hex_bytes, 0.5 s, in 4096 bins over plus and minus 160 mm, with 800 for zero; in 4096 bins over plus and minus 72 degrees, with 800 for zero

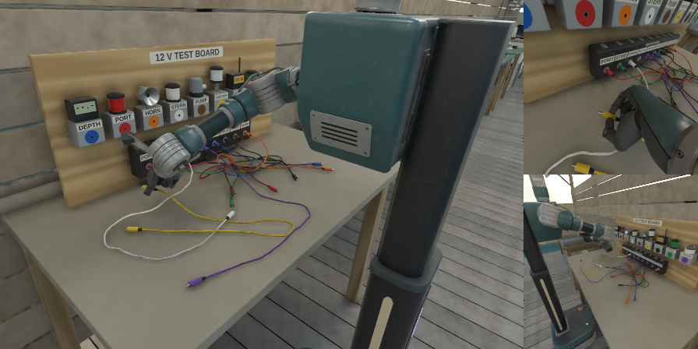R -287 484 805, -45 89 3, 8 1 100, 1, tips 18 35 106, 19 56 108, 6 46 61, -10 44 55, -22 42 50. Base. Camera 557, 2 46 89, 100 -5 0

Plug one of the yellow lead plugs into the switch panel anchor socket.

596CF166E73C7F899EFFF8088387D880F7DB7CC7FE7F180780280080E7FC80080E800800800
